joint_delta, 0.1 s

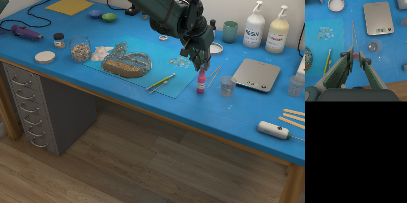R joints -37 56 130 0 64 0, 935 691 140, 35 26 -90, 60 -80 0, 19. Torso joints 243. Camera 439 -360 854, 21 76 -62, 96 -27 0

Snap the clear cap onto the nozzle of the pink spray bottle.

R501502500505502499536
